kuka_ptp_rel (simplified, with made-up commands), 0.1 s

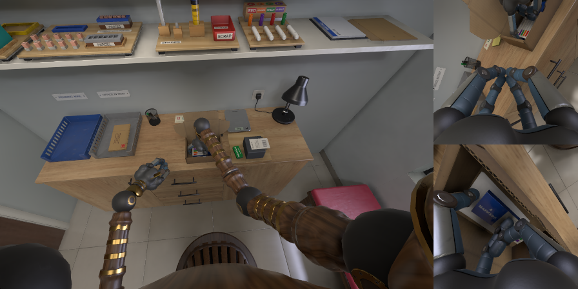R joints -24 24 0 75 -2 -93 -66, 690 20 846, 10 0 -99, 0 100 0, 157, tips 0 -84 179, -25 0 114, -1 92 181, 10 0 161. L joints -19 -30 24 126 37 -42 56, 551 244 969, 81 -29 -50, -37 -92 -7, 7, tips 0 14 179, 13 0 179, 0 -13 180, -13 0 180. Torso joints 521. Base. Head -5 55. Camera 106 -4 1755, 57 -5 -82, -9 -100 0

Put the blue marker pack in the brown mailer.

R: PTP_REL {A1 0.08, A2 0.00, A3 0.01, A4 0.01, A5 0.00, A6 -0.01, A7 -0.09}
R: GRIP(169.0)
R: SET_middle({middle_x 0.0, middle_y 1.1, middle_z 0.0})
L: GRIP(5.4)
